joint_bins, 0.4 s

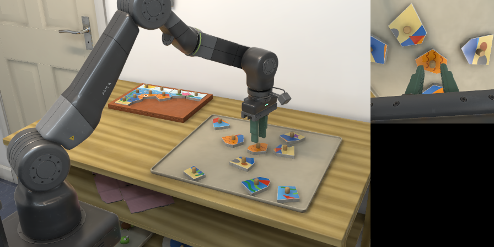R joints 26 52 62 0 66 77, 589 -324 54, 0 1 -100, -98 21 0, 28. Torso joints 408. Base. Camera -525 -791 683, 76 49 -44, 52 -85 -5

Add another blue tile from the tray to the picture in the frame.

128 129 128 128 127 128 65 128 128 128 128
